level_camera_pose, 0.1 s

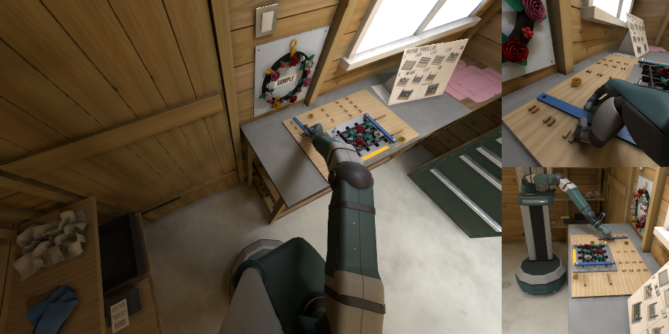R 322 769 629, -37 78 50, 78 -3 63, 7, tips 16 31 107, 18 61 109, 6 45 63. Base. Head 63 63. Camera 1585, 0 89 45, 100 0 0
R581692407463578550578497563007t500500500i500500500m500500500 B500500500 E500500

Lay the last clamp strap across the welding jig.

R581693407463578550578497563000t502517489i503484490
